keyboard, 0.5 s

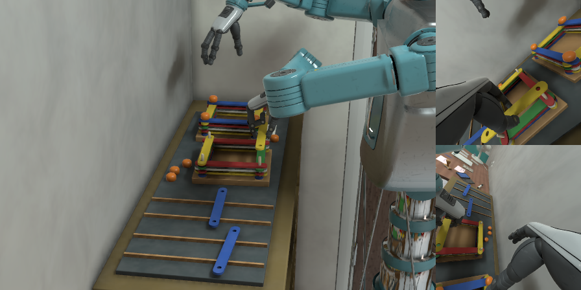R 15 552 1841, -1 100 0, -73 0 -68, 96, tips 15 -12 123, 21 106 124, 4 106 125. L 111 714 1669, 0 100 -1, 99 -1 -11, 9, tips 15 -30 124, 15 -62 125, 7 -45 63. Base. Camera 834, 0 41 91, 100 1 0

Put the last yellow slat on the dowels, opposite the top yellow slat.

L> f25 w1 i1 q1 x9
